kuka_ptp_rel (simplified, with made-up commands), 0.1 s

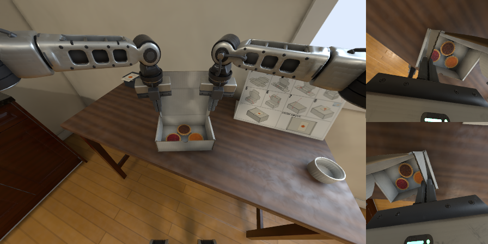R joints 94 30 -92 90 -91 88 -115, 500 -112 189, 10 0 -100, -9 -100 -1, 2. L joints 101 26 -102 89 96 -81 71, 495 97 188, 9 1 -100, 15 -99 1, 2. Torso joints 470. Base. Head 0 46. Camera 121 0 495, 70 0 -72, 0 -100 0

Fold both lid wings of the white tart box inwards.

R: PTP_REL {A1 -0.47, A2 2.19, A3 -1.54, A4 6.88, A5 -6.42, A6 -2.59, A7 5.48}
R: GRIP(0.0)
L: PTP_REL {A1 0.20, A2 1.57, A3 -1.76, A4 6.79, A5 -7.01, A6 2.51, A7 6.65}
L: GRIP(0.0)
